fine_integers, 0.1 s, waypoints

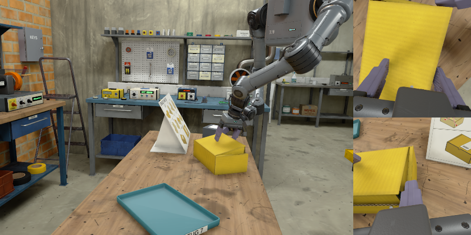R 319 -140 101, 86 6 -50, 6 -100 -2, 0. L 354 -15 118, 13 -29 -95, -99 4 -15, 80. Base. Camera 1071 1101 482, -38 -90 -20, -93 38 3
31902,-14022,10140,-26824,-632,-15463,0,35399,-1520,11758,20526,-21888,4579,8028,0,0,0

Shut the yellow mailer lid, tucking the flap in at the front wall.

31541,-14142,9656,-27030,-703,-15245,27,35968,-1643,13694,20361,-21989,4368,7987,19,-27,-2
